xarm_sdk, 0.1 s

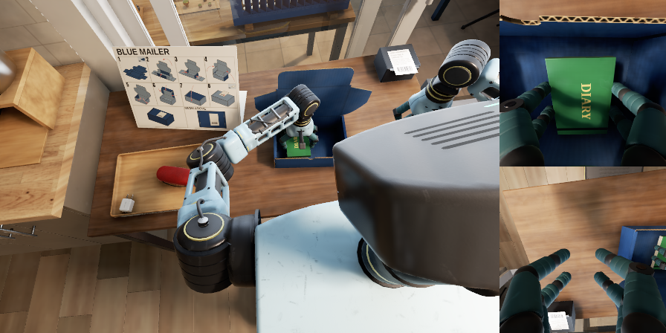R 409 -248 210, 0 0 -100, 2 100 0, 32, tips 19 -24 131, 19 24 131, -19 24 131, -19 -25 131. L 473 40 43, 0 1 -100, 2 100 1, 74, tips 19 43 131, 19 -47 131, -19 -46 131, -19 44 131. Base. Camera 29 130 859, 40 9 -91, -1 -99 -10
right.set_servo_cartesian([408.8, -248.3, 209.6, 179.9, -0.1, 178.6])
right.set_gripper_position(243)
right.move_thumb(18.5, -24.0, 131.1)
right.move_index(18.6, 24.1, 131.1)
right.move_middle(-18.6, 24.0, 131.1)
right.move_ring(-18.6, -24.7, 131.5)
left.set_servo_cartesian([472.9, 39.5, 43.2, 179.6, -0.2, 178.7])
left.set_gripper_position(565)
left.move_thumb(18.7, 43.3, 131.0)
left.move_index(18.6, -47.3, 131.3)
left.move_middle(-18.6, -46.2, 131.0)
left.move_ring(-18.6, 44.4, 131.3)
base.move(0.0, 0.0, 0.0)

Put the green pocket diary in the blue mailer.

right.set_servo_cartesian([408.6, -248.4, 209.6, 179.9, 0.0, 178.6])
right.set_gripper_position(242)
right.move_thumb(18.5, -23.9, 131.2)
right.move_index(18.6, 24.3, 131.2)
right.move_middle(-18.6, 24.0, 131.2)
right.move_ring(-18.6, -24.6, 131.5)
left.set_servo_cartesian([472.9, 39.6, 21.1, 179.6, 0.0, 178.7])
left.set_gripper_position(452)
left.move_thumb(18.6, 28.8, 129.9)
left.move_index(18.6, -25.4, 130.8)
left.move_middle(-18.6, -23.3, 129.9)
left.move_ring(-18.6, 24.2, 130.1)
base.move(-0.1, -0.1, 0.0)
